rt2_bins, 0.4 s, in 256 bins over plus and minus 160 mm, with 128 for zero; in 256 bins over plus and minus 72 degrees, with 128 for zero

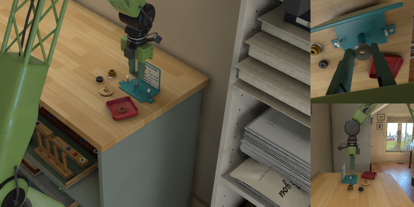R 685 -54 72, 0 0 -100, -24 -97 0, 32. Camera -538 -833 1130, 67 39 -63, 52 -86 3

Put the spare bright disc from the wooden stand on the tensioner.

0 128 128 125 128 128 128 196
